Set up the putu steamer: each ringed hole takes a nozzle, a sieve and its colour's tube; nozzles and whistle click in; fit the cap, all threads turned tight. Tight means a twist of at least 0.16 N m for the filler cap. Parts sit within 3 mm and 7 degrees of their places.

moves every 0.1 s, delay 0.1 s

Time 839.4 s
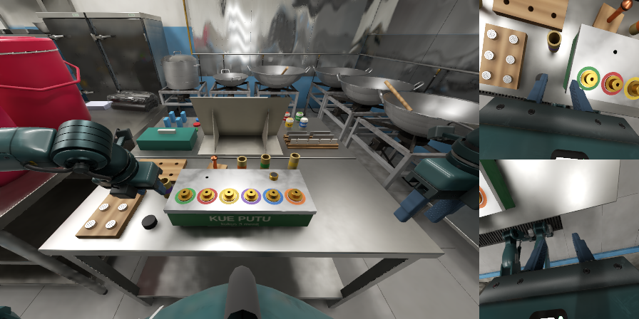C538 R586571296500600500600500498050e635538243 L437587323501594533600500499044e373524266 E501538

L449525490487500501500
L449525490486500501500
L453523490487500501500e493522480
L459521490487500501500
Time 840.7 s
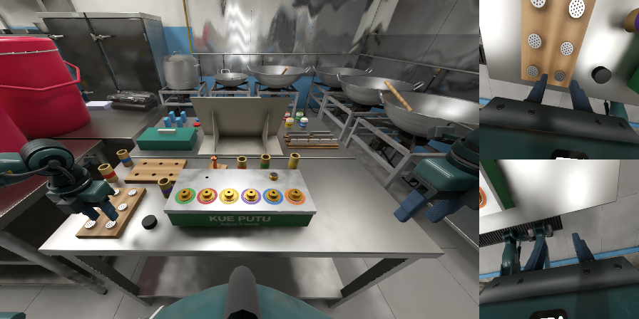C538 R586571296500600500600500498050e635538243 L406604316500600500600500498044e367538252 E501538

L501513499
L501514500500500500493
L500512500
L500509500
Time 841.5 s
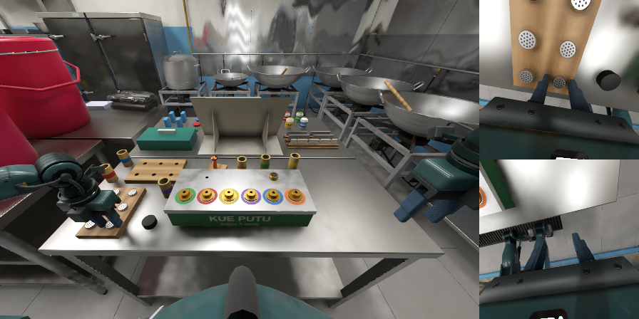C538 R586571296500600500600500498050e635538243 L406612315500600500600500498037e367538254 E501538

L500500500500500500463
hold
hold
hold
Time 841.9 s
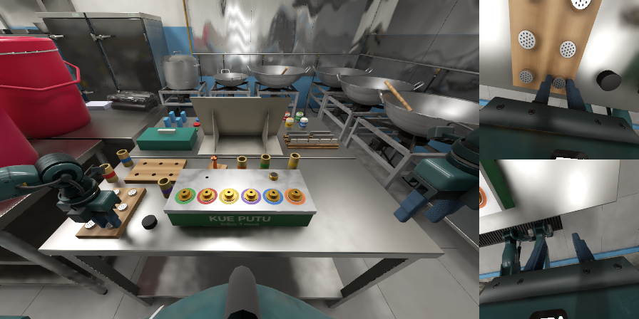C538 R586571296500600500600500498050e635538243 L406612315500600500600500498026e367538254 E501538

L500498500
L500489500
L501478500
L507467500
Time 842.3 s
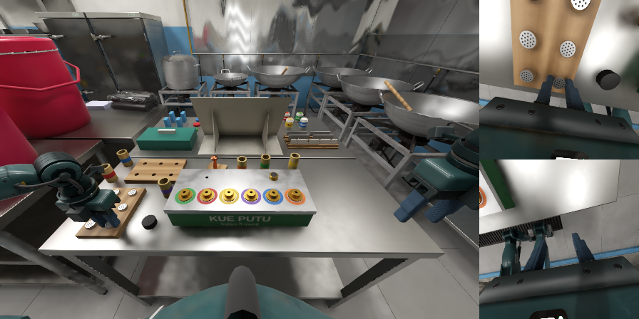C538 R586571296500600500600500498050e635538243 L406609315500600500600500498025e367538253 E501538

L514459501
L527459502
L539465503
L546474504
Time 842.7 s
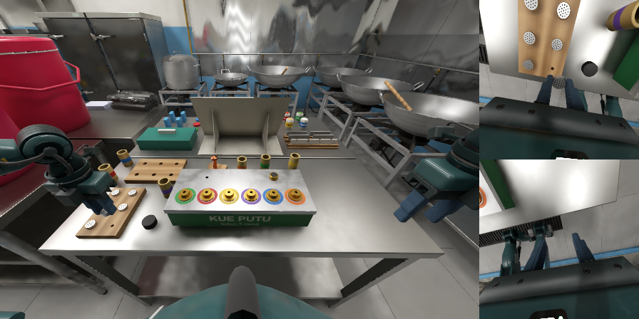C538 R586571296500600500600500498050e635538243 L415592316500600500600500499025e369533259 E501538

L550480504e517475536
L553485505500500500500
L554489505
L555492505
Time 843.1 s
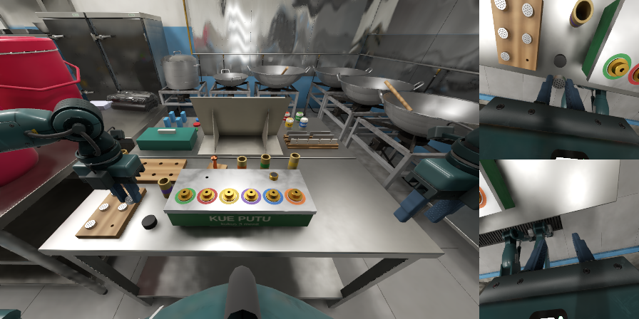C538 R586571296500600500600500498050e635538243 L437584318499600500600501499025e379522276 E501538

L555493505
L555494505e538482536
L555496504e542483534
L556496505e544487531
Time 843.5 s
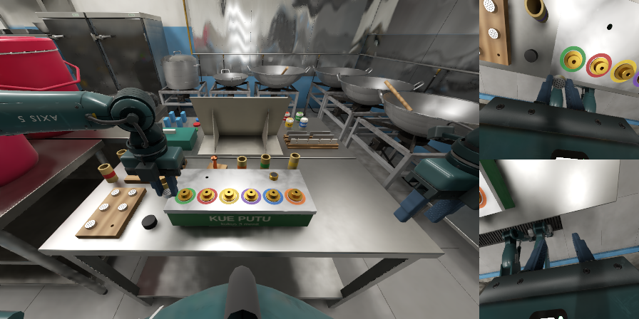C538 R586571296500600500600500498050e635538243 L461581320499600500600501499025e396515293 E501538

L555497505e546491528
L555498505e548493525
L555499505e549495522
L555500505e550498518
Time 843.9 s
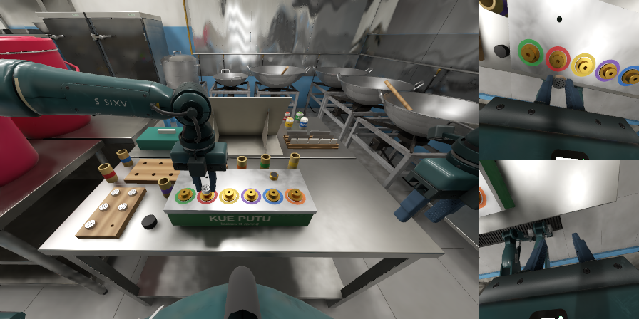C538 R586571296500600500600500498050e635538243 L482580322499600500600501499025e412512302 E501538

L555499505e551501515
L555500505e552502511
L555501505e552503507
L555502505
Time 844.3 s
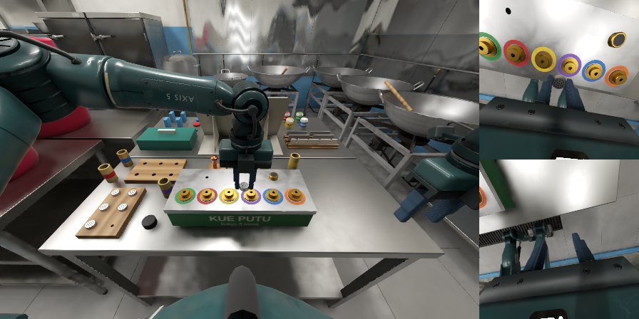C538 R586571296500600500600500498050e635538243 L506580324499600500600501499025e435512308 E501538

L554502506
L551504505
L545505505
L534507504
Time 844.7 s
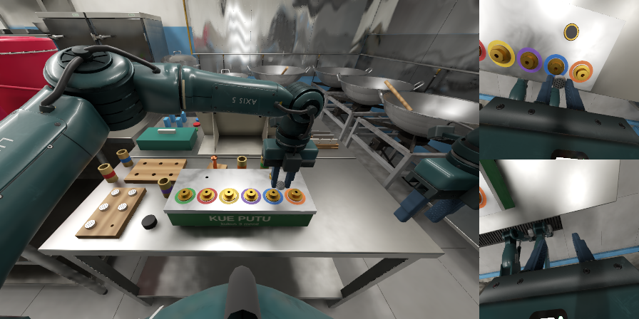C538 R586571296500600500600500498050e635538243 L533581325499600499600501499025e463517308 E501538

L522508503
L510505503
hold
L499500501
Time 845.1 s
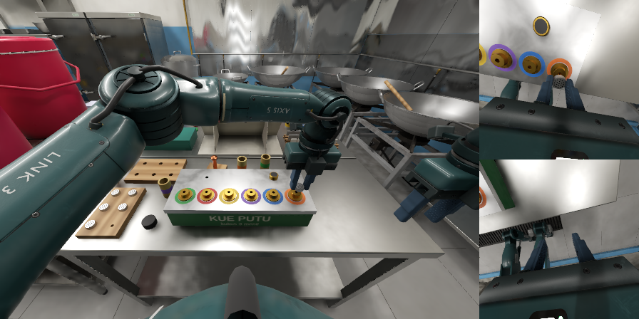C538 R586571296500600500600500498050e635538243 L541584326499600500600501499025e469520307 E501538

hold
L500501501
L500503502
L499506502
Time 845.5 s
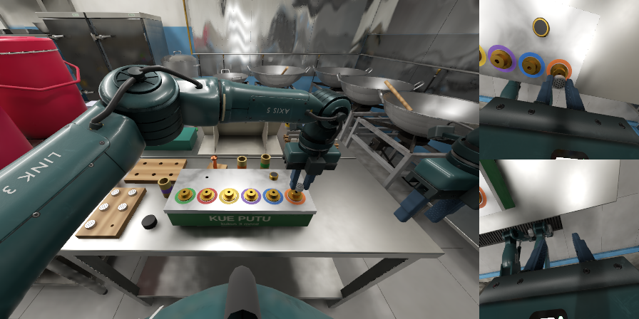C538 R586571296500600500600500498050e635538243 L541584327500600500600500499025e469520307 E501538

L499508501
L499508501
L500508500
L500507500
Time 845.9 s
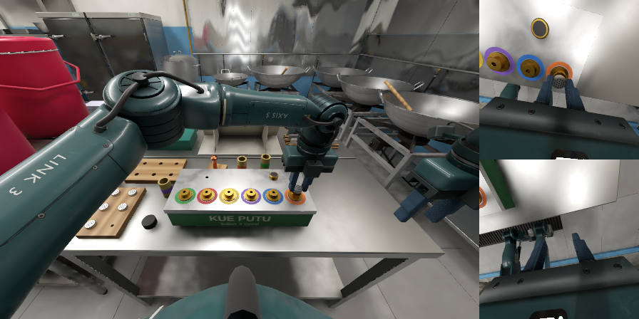C538 R586571296500600500600500498050e635538243 L541587327499600500600501499025e469521307 E501538

L500506500
L500504500
L500503500
hold
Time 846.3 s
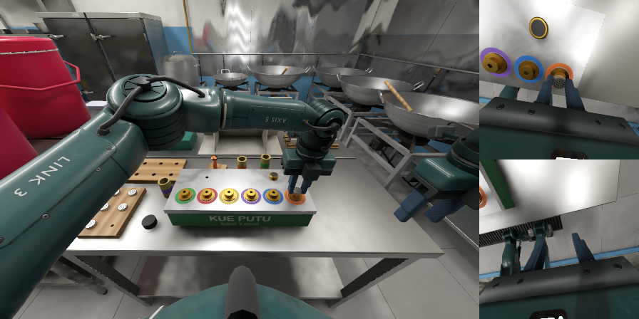C538 R586571297500600500600500498050e635538243 L541589327500600500600500499025e469522308 E501538

hold
L500503500500500500517
hold
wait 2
L499495500
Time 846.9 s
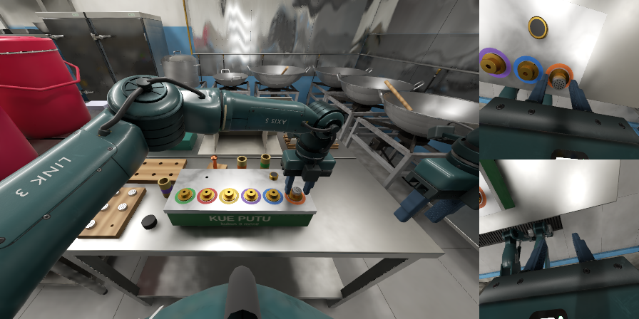C538 R586571296500600500600500498050e635538243 L541590327500600500600500499042e469523308 E501538

L497486500
L486482501
L469486501e469484505
L455491501500500500503e456484506
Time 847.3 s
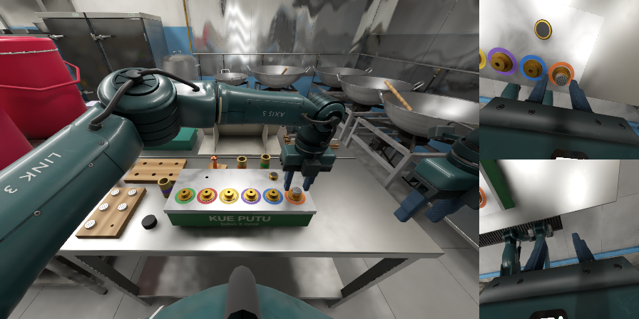C538 R586571297500600500600500498050e635538243 L538585327500600501600500499042e466520308 E501538

L449495501e450489505
L447497501e449492502
L447499501e450494499
L447499502e450496495
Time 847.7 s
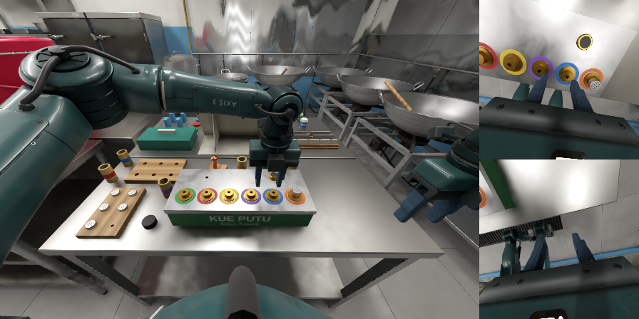C538 R586571296500600500600500498050e635538243 L514582328500600501600500499045e440514309 E501538

L446500502e450498492
L446501501e452499489
L446501501
L447501502
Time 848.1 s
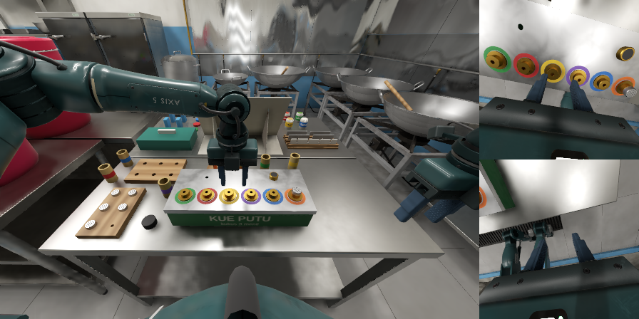C538 R586571296500600500600500498050e635538243 L491582328500600501600500499045e418513305 E501538

L447502502
L447502501
L447502501e459506475
L447503501e463505473
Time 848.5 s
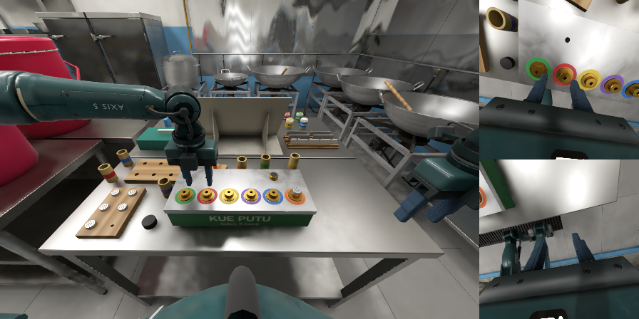C538 R586571296500600500600500498050e635538243 L467583329500600501600500499045e398517295 E501538

L447504501
L447505502
L447506502
L447508501
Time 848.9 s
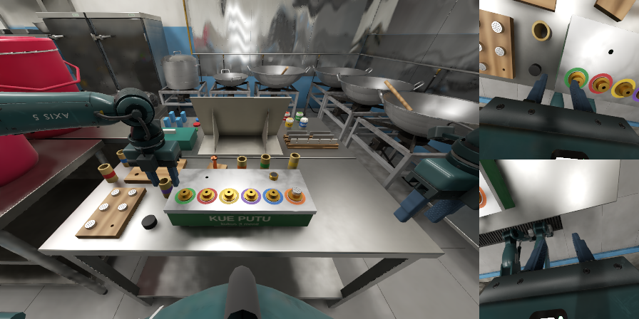C538 R586571296500600500600500498050e635538243 L444585330500600501600500499045e383522282 E501538

L448509501e477513471
L448512501e481513473
L449516501e484514475
L454522501e488515480
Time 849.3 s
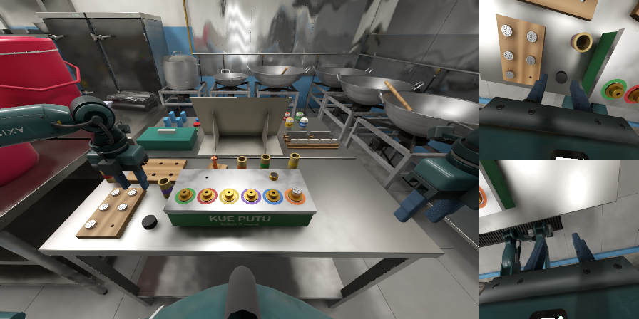C538 R586571297500600500600500498050e635538243 L421590330500600500600500498045e374528270 E501538

L462527502e492513486
L474528501
L487525500
L495517500
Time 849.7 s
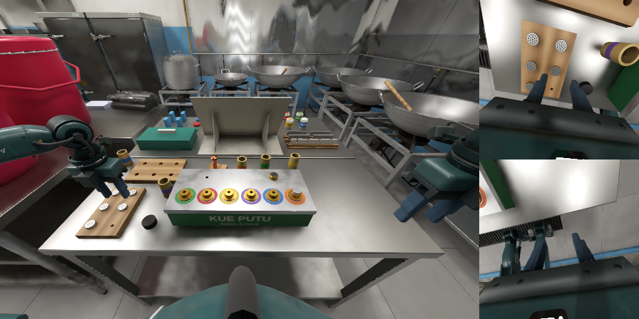C538 R586571296500600500600500498050e635538243 L407601331500600500600500498045e371533266 E501538

L499507500
L500501500500500500500
hold
hold
L500505500
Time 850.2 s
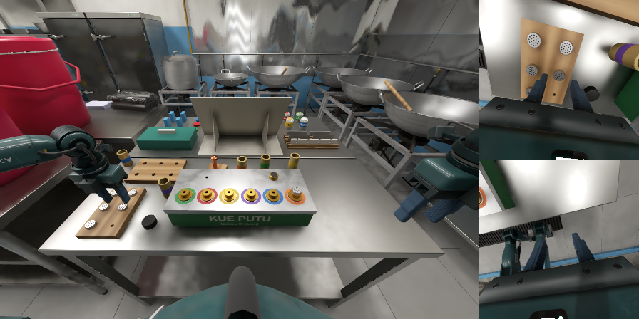C538 R586571296500600500600500498050e635538243 L406604331500600500600500499045e371534266 E501538

L500511499
L500514499
L500514499500500500492
L500512500
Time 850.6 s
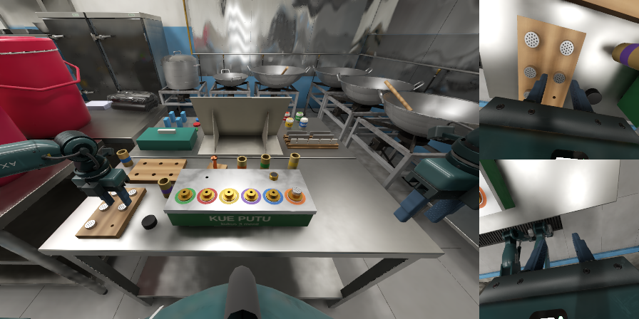C538 R586571296500600500600500498050e635538243 L406608330500600500600500498044e371535266 E501538

L500509500
L500505500
L500503500
hold
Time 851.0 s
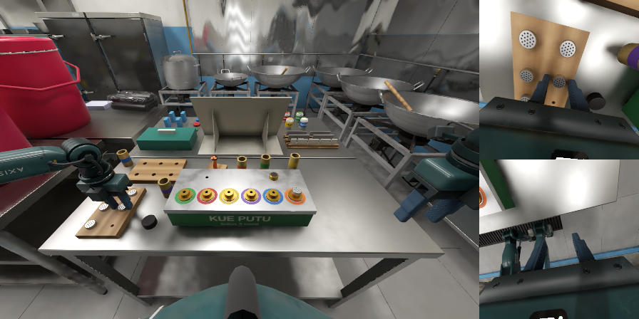C538 R586571296500600500600500498050e635538243 L406612330500600500600500498037e372535267 E501538

hold
L500500500500500500463
hold
hold
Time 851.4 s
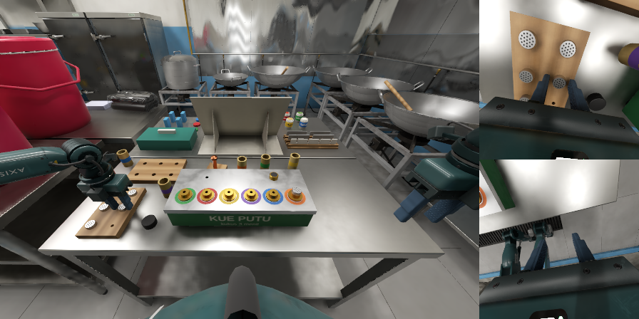C538 R586571296500600500600500498050e635538243 L406612330500600500600500498033e372536267 E501538

hold
L500498500
L500490500
L501479500
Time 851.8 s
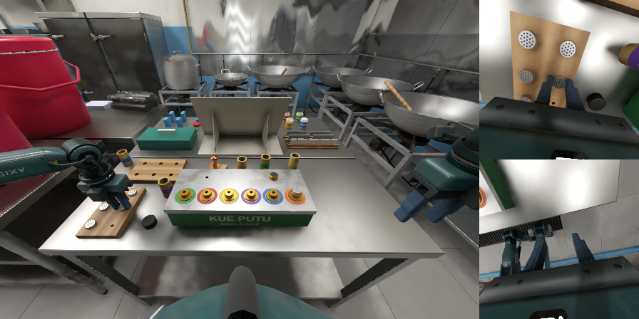C538 R586571296500600500600500498050e635538243 L406611330500600500600500498025e371535267 E501538

L505467499
L512459499e501487499
L524459499
L536464499
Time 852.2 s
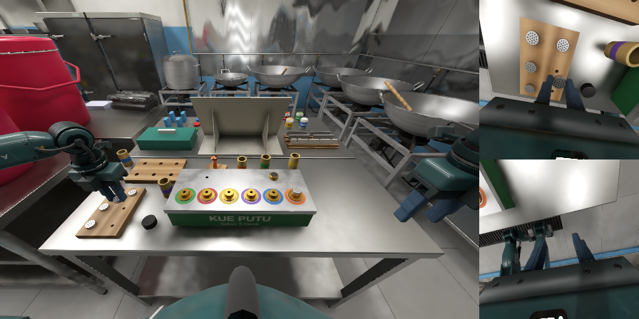C538 R586571296500600500600500498050e635538243 L410596330500600501600500499025e372531267 E501538

L544471499
L549479499
L552485499e520482528
L553488499e524481529
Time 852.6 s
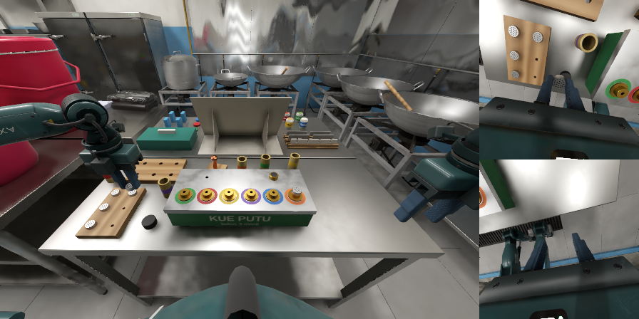C538 R586571296500600500600500498050e635538243 L427586330499600500600501499025e377526274 E501538

L553490499e527482529
L553493499
L554495499
L554496499
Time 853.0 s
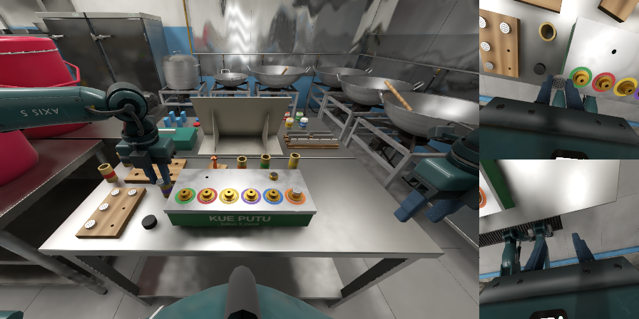C538 R586571296500600500600500498050e635538243 L453581329499600500600501499025e392517290 E501538

L554496499
L554497499e541489524
L553499499e543490521
L553499499e545494520
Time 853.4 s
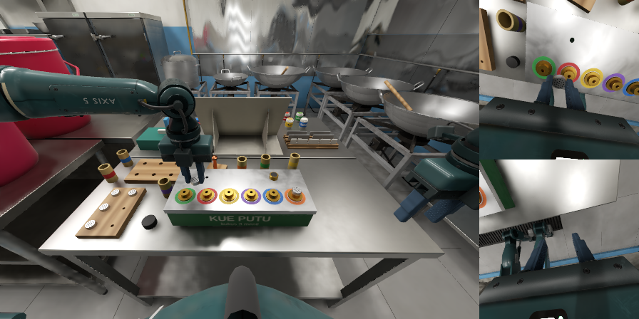C538 R586571296500600500600500498050e635538243 L474580329499600500600501499025e406514299 E501538

L554500499e546496517
L553500499
L553501499
L553502499
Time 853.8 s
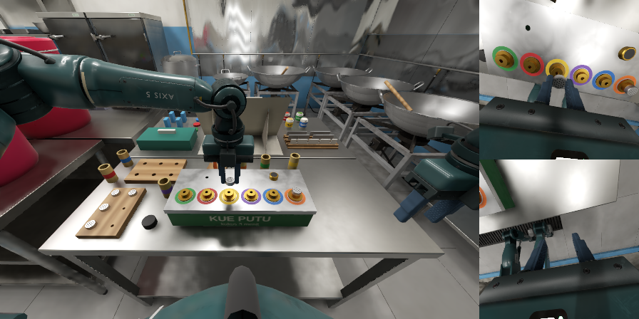C538 R586571296500600500600500498050e635538243 L500579328499600500600501499025e432512308 E501538

L550504499
L545505499
L534507499
L522508500
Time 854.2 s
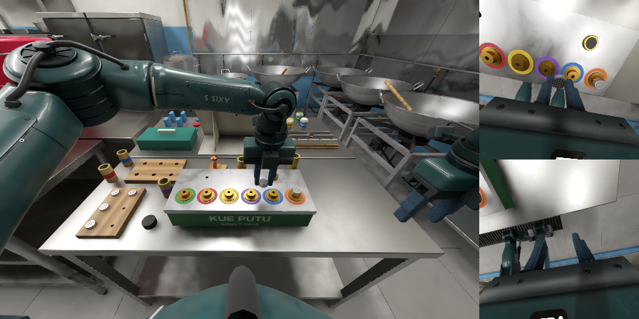C538 R586571296500600500600500498050e635538243 L521581327499600500600501499025e450515310 E501538

L510506501
hold
L500500500
hold
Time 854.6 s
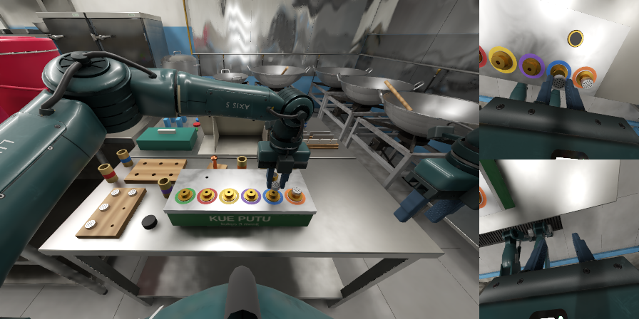C538 R586571296500600500600500498050e635538243 L525583327500600500600500499025e453516310 E501538

L500500500
L499504500
L499508500
L500509500
L500508500
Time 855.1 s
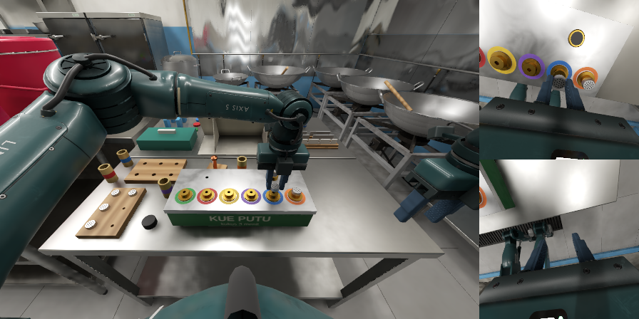C538 R586571296500600500600500498050e635538243 L525586327500600500600500499025e453518310 E501538

L500507500e501500500
L500507500
L500506500
L500505500
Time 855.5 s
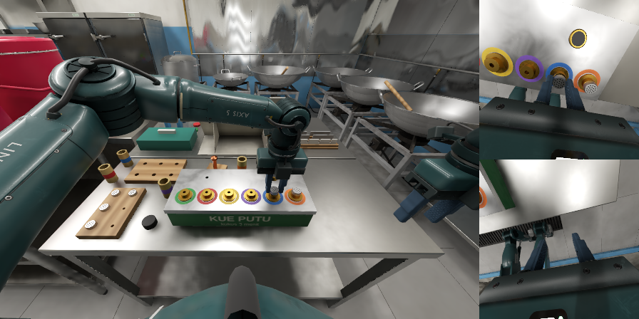C538 R586571296500600500600500498050e635538243 L525589327500600500600500499025e453518310 E501538

hold
hold
L500501500500500500517
hold
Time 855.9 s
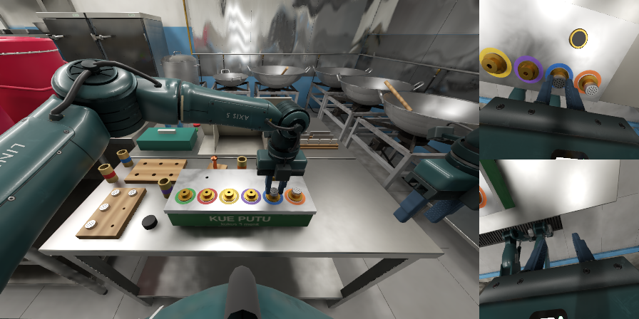C538 R586571296500600500600500498050e635538243 L525589327500600500600500499025e453518310 E501538

hold
hold
L500500500
hold
L499495500
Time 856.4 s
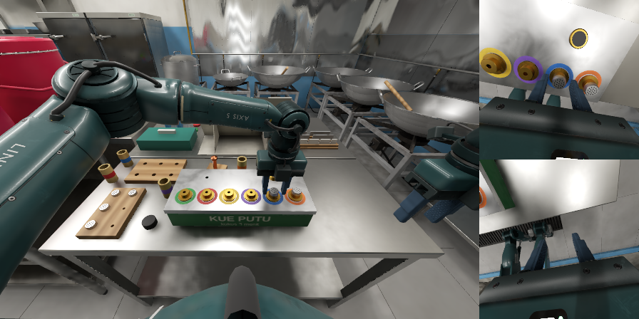C538 R586571296500600500600500498050e635538243 L525590327500600500600500499042e453519310 E501538

L498486500
L487482502500500500503
L470486505
L456491507
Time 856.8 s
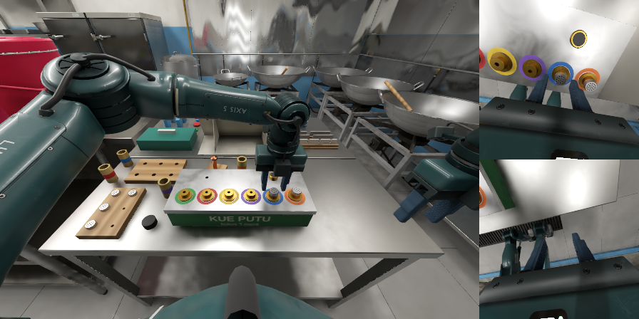C538 R586571297500600500600500498050e634538243 L521584328500600500600500499045e446515310 E501538

L450495507
L448497508e453495493
L449499508e455496490
L448500507
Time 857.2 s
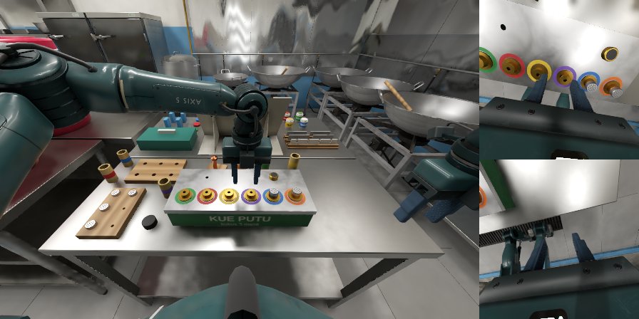C538 R586571296500600500600500498050e635538243 L499582331500600500600500499045e426513307 E501538

L448500507
L448500508
L448501508
L449502508e464504481
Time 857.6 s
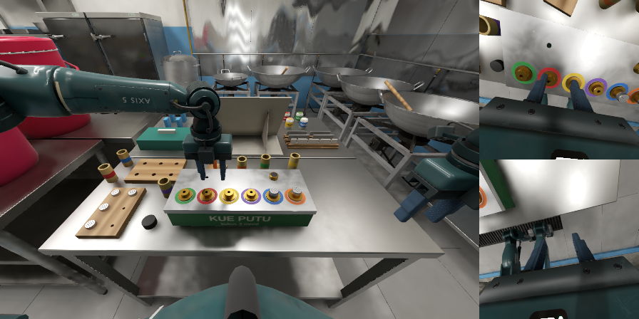C538 R586571296500600500600500498050e635538243 L479582334500600500600500499045e412515303 E501538

L449503508e467504480
L449503508e468507479
L448504507e470509479
L449505507e473510479
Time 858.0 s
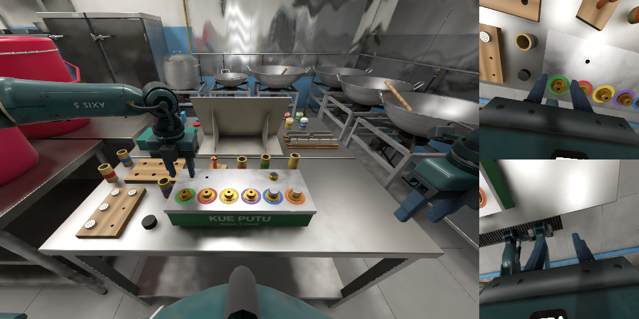C538 R586571296500600500600500498050e635538243 L454583338500600500600500499045e393519292 E501538

L449506507e476510479
L449508508e479511480
L449509508e481511481
L450513507e484511483
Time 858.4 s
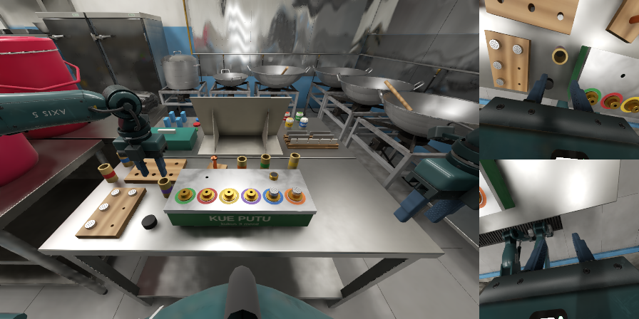C538 R586571296500600500600500498050e635538243 L434586341500600500600500498045e385522285 E501538

L451516507
L456522507
L464528506
L476529504500500500500
